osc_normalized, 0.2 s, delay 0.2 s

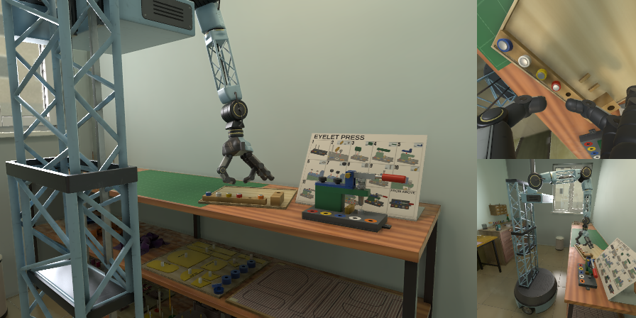R 565 82 83, -9 -16 -98, 89 -45 -1, 31, tips 0 -29 158, 30 124 158, 0 26 160, -30 123 159. Base. Camera -396 -732 332, 76 64 -12, 65 -76 -1

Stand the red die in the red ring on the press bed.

[-0.001, 0.000, -0.010, 0.000, 0.000, 0.000, 0.59, 0.000, 0.000, 0.000, 0.000, 0.000, 0.000, 0.000, 0.000, 0.000, 0.000, 0.000, 0.000, 0.000, 0.000, 0.000]
